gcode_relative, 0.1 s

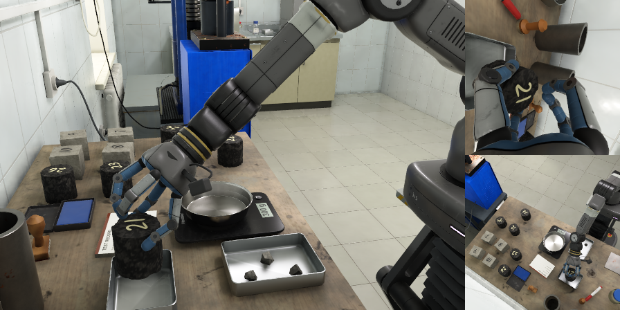R 638 21 162, 76 26 -60, 63 -53 57, 49, tips 0 -54 123, 8 0 114, 0 8 114, -55 0 123. Camera 585 565 475, -18 -91 -38, -98 19 0

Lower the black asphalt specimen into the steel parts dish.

G91 G1 X0.2 Y-0.2 Z0.5 A0.0 B0.0 C0.0 S34.1
